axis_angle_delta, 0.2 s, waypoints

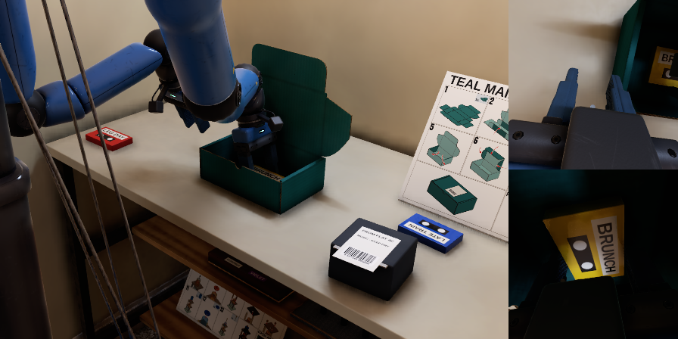R 522 3 22, 0 -25 -97, 100 0 0, 68. L 479 170 117, 43 0 -90, 0 -100 0, 36. Base. Camera -430 -801 680, 67 58 -46, 66 -75 2

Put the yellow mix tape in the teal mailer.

right position: 0.0 0.0 0.1; rotation: -0.95 0.01 0.31 0.1; gripper: 8.3
left position: 0.0 0.0 0.0
base: 0.0 0.0 0.0
